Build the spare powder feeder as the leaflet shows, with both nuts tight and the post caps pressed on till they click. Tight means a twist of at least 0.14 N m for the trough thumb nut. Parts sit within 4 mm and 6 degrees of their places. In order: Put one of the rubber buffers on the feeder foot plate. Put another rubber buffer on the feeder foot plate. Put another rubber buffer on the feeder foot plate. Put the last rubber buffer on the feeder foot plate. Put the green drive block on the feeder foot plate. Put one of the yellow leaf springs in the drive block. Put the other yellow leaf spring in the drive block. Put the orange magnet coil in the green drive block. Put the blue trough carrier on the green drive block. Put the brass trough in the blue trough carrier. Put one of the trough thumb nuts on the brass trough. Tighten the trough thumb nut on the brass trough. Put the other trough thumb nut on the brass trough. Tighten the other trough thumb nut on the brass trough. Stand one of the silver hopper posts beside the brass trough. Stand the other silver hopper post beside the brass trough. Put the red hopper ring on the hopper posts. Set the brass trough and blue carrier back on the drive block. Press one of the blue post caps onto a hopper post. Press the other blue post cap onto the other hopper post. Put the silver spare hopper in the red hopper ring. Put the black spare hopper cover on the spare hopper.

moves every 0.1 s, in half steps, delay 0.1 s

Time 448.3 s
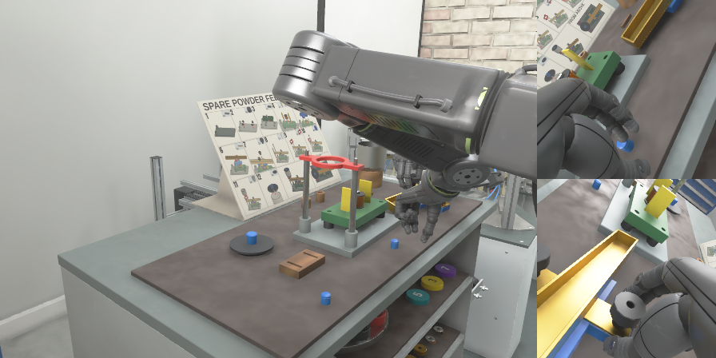C516 R591584527506599490420499440022t513522604i520557605m506557606r491536547l482535543e660524501 L572582450498600506532506406024t512479605i520442605m505442606r492466556l483467550e517506399

R498528501
R500520500
hold
R499504498
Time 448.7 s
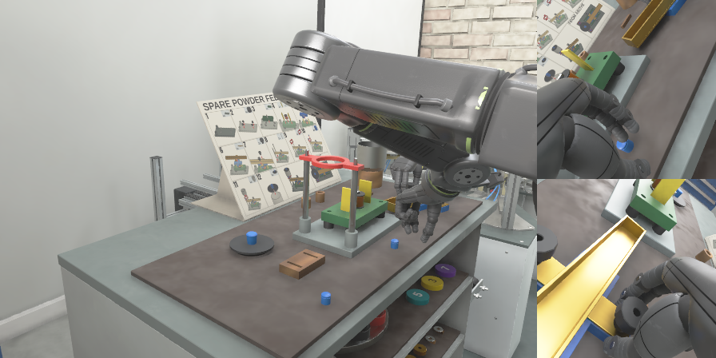C516 R591589528506599490420499440022t513522604i520557605m506556605r491536547l482535543e658525501 L572581450498600506532506406024t512479605i520442605m505442606r492466556l483467550e517506399

hold
hold
Rt501515496i499493499m499493498 L482502509500498500500
R499502498t499500500i500500501m500500501 L464504521
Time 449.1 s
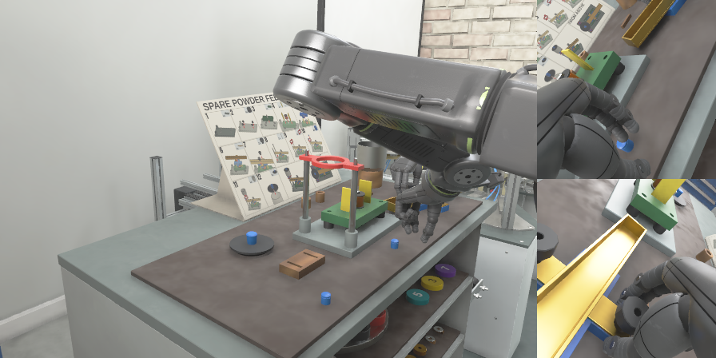C516 R591589528506599491420499440022t513522604i520557605m506556605r491536547l482535543e658525501 L572581450498600506532506406024t512479605i520442605m505442606r492466556l483467550e517506399

Rt500499500i500501500m500501500 L451506531500496500500
R499500498t500499500i500501500m500502500 L451506531500496500500
Rt500499499i500502499m500502499 L466504520e493496492
Rt500498500i500503500m500503500
